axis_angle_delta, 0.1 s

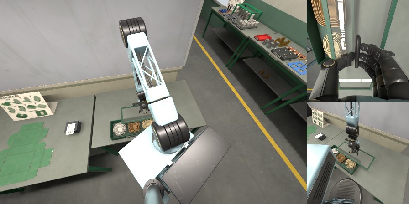R 468 -137 166, 0 0 -100, 86 -51 0, 8, tips 0 -18 175, 30 13 177, 0 13 177, -30 13 177. Base. Camera -7 157 1184, 40 -35 -85, -66 -75 0

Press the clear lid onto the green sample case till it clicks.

position: -1.0 5.4 0.1; rotation: 0.79 0.53 0.31 0.2; gripper: 0.0; thumb: 0.0 2.5 -1.3; index: 0.0 -1.5 -0.7; middle: 0.0 -1.5 -0.6; ring: 0.0 -1.5 -0.6
